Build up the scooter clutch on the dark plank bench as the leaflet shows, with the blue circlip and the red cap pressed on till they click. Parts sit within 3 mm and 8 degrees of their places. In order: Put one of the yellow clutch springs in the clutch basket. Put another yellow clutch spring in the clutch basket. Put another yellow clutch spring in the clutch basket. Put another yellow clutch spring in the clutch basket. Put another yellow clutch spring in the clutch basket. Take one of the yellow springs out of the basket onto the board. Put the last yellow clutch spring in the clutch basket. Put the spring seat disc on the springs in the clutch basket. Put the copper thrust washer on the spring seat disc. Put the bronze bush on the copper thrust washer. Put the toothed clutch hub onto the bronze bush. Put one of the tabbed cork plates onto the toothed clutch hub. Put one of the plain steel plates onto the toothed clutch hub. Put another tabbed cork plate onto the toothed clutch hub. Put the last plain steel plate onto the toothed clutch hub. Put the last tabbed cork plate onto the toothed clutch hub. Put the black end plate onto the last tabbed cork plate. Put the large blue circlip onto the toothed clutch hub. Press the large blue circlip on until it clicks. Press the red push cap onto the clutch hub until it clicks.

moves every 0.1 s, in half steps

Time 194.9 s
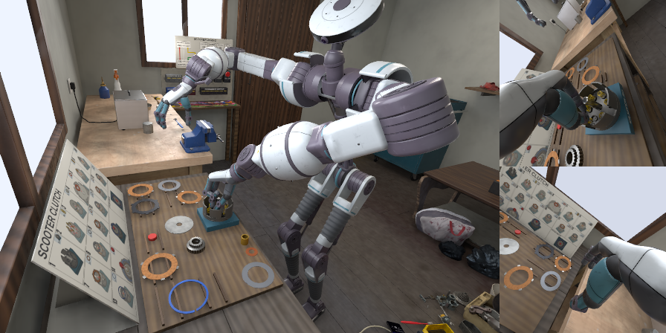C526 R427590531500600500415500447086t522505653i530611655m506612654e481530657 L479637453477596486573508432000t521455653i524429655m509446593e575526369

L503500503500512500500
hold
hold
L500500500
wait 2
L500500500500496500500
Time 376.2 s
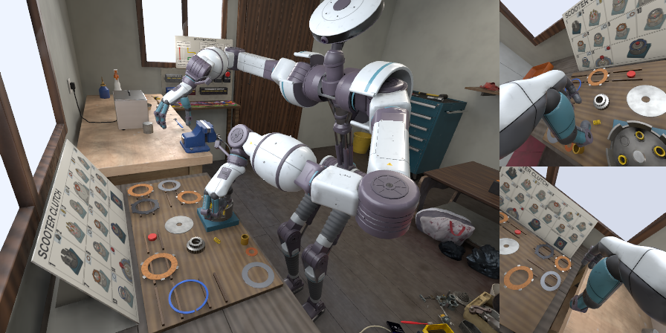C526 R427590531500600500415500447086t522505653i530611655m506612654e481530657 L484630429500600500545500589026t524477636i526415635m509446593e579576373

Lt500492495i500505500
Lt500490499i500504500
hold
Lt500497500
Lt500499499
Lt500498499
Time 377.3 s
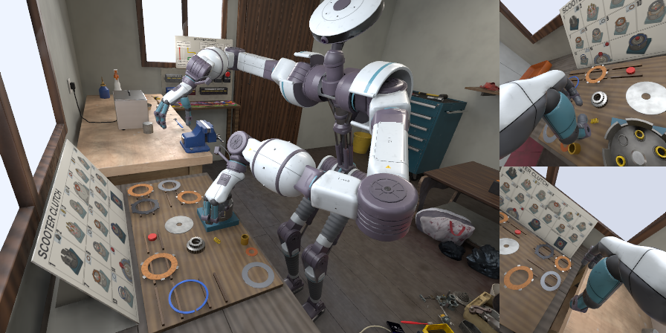C526 R427590531500600500415500447086t522505653i530611655m506612654e481530657 L483635429500600500545500589011t524465633i526421635m508446593e579578374

L502574499t500499500e507528508
L502566499t500499500i500499500e507528508
L500550500e505522507
L500534500e504516505
L500516500e503506503
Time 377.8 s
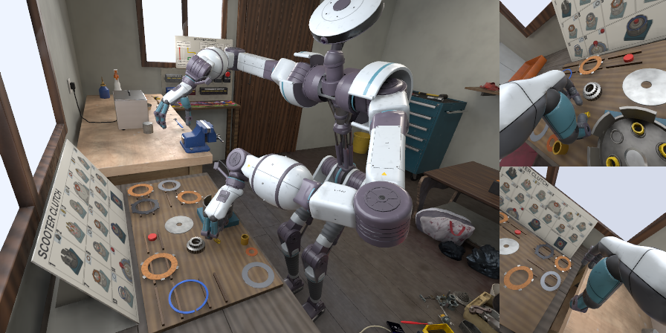C526 R427590531500600500415500447086t522505653i530611655m506612654e481531657 L483650429500600500545500589011t524464633i526420635m509446593e581584376

hold
hold
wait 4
L500502500
L500506500500502500500
L500512500500504500500
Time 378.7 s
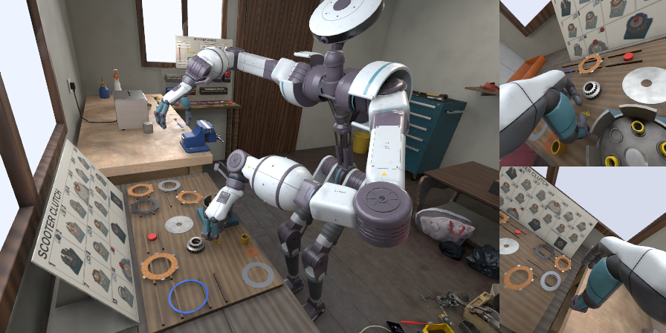C526 R427590531500600500415500447086t522505653i530611655m506612654e481530657 L483651429500600500545500589011t524464633i526420635m509446593e581585376

L499514498498506501500
L500512500
L500510500500502500500
L500512500
L500512500
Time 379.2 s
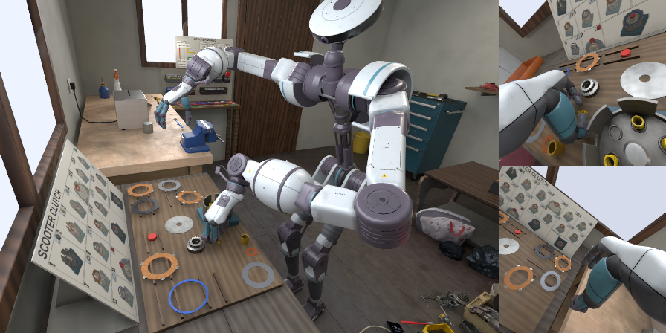C526 R427590531500600500415500447086t522505653i530611655m506612654e481530657 L483654429500600500547500588011t524464633i526420635m509446593e582586376

L500512500
L500512500
L500512500
L500512500
L500512500
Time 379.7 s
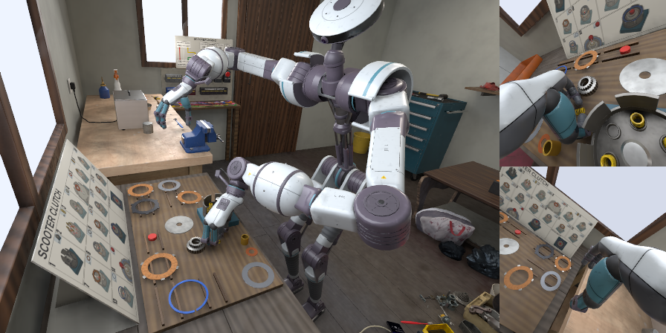C526 R427590531500600500415500447086t522505653i530611655m506612654e481530657 L483657429500600500547500588011t524464633i526420635m509446593e582587377

L500514500
L500512500
L500498500
hold
hold
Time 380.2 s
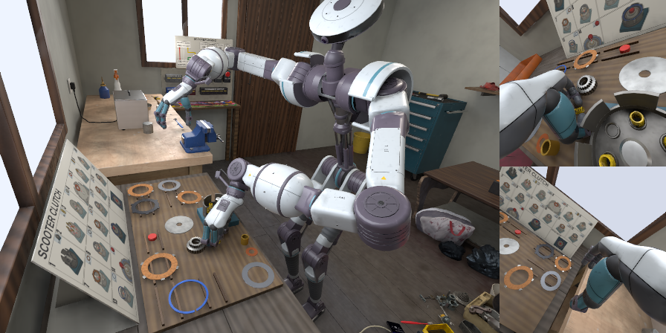C526 R428590531500600500415500447086t522505653i530611655m506612654e481530657 L483658429500600500547500588011t524464633i526420635m509446593e582588377

hold
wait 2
Lt500498500i500502500
Lt500496500i500505500
Lt500496500
Lt500497500i501505500
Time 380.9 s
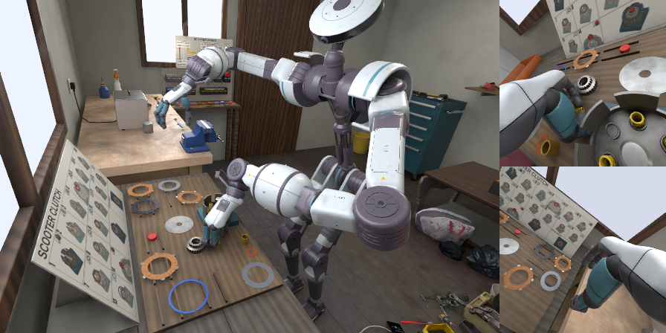C526 R427590531500600500415500447086t522505653i530611655m506612654e481530657 L483658429500600500547500588005t524461633i526424635m509446593e582588377

Lt500498500i501505500
Lt500498500i501505500
Lt500497500i500505500
Lt500501500i500500499
L500502500t500499499i500501499m500500497
